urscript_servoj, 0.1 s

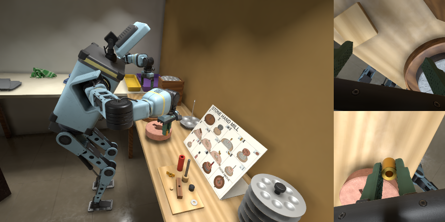R joints 138 71 -109 118 -84 88 -81, 431 -357 941, 0 0 -100, -80 -61 0, 21. L joints 122 72 -84 131 97 -97 -83, 380 311 965, 0 0 -100, 61 -80 0, 110. Torso joints 390. Base. Camera 230 -1137 1476, 21 87 -45, 98 -18 11
servoj([2.4164, 1.2388, -1.8961, 2.0642, -1.4648, 1.5299, -1.4177]) # right
rq_move(206) # right
servoj([2.1328, 1.2510, -1.4667, 2.2814, 1.6978, -1.6849, -1.4519]) # left
rq_move(0) # left
set_torso([0.390])
set_base([0.000, 0.000, 0.0000])

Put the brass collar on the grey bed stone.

servoj([2.3911, 1.0981, -1.8487, 2.1160, -1.4292, 1.5078, -1.2302]) # right
rq_move(254) # right
servoj([2.1333, 1.2518, -1.4659, 2.2815, 1.6988, -1.6848, -1.4525]) # left
set_base([0.000, 0.000, 0.0003])
